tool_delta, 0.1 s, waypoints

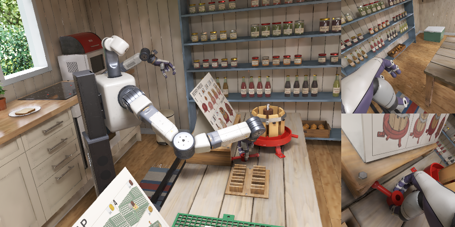R 286 721 1293, -1 100 0, -11 0 99, 29, tips 15 24 124, 24 68 125, 6 67 125, -10 40 60, -22 40 54. L -52 442 2046, 34 91 -25, -77 12 -62, 58, tips 14 -10 125, 24 -84 125, 6 -83 125, -10 -40 66, -21 -39 60. Base. Camera 744, -4 34 94, 99 11 0

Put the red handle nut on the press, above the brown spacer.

R481475476500500501485t501520495i499489497m500490497r500502497l500501498 L500500500500501500501t500500500m500500500r500499500l501500499 B500500500
